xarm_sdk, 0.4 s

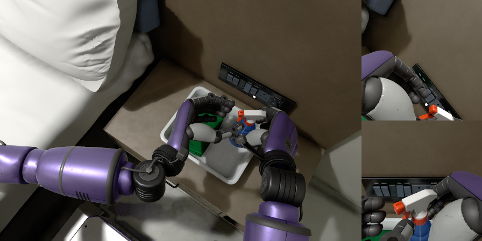R 888 -152 132, 16 55 -82, 96 -27 0, 83, tips 26 27 217, 37 136 220, 7 137 219, -22 137 213, -49 140 191. L 846 -97 224, 72 -63 -29, -62 -77 16, 53, tips 26 -42 218, 36 -121 220, 7 -121 219, -21 -123 213, -49 -125 191. Camera 475 -160 1014, 31 22 -92, 56 -83 0
right.set_servo_cartesian([887.5, -152.4, 132.2, -179.9, -35.2, 74.2])
right.set_gripper_position(421)
right.move_thumb(26.0, 27.1, 217.4)
right.move_index(36.7, 136.5, 219.6)
right.move_middle(7.0, 136.6, 218.8)
right.move_ring(-21.6, 136.9, 212.8)
right.move_little(-48.5, 140.4, 191.0)
left.set_servo_cartesian([846.2, -96.6, 223.8, 151.9, -70.7, -11.9])
left.set_gripper_position(268)
left.move_thumb(26.5, -42.1, 217.7)
left.move_index(36.4, -121.0, 219.5)
left.move_middle(7.0, -121.3, 219.0)
left.move_ring(-21.5, -122.6, 212.6)
left.move_little(-48.6, -125.3, 191.2)

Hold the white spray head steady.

right.set_servo_cartesian([885.3, -150.0, 144.7, -181.1, -39.0, 64.4])
right.set_gripper_position(423)
right.move_thumb(26.2, 26.9, 217.3)
right.move_index(36.7, 137.0, 219.5)
right.move_middle(7.1, 136.4, 218.8)
right.move_ring(-21.6, 137.1, 212.9)
right.move_little(-48.4, 140.6, 191.0)
left.set_servo_cartesian([823.9, -61.0, 234.8, 137.5, -63.7, 0.8])
left.move_thumb(26.8, -42.1, 217.7)
left.move_middle(7.1, -120.6, 219.4)
left.move_ring(-21.4, -122.7, 212.5)
left.move_little(-48.6, -125.5, 191.2)
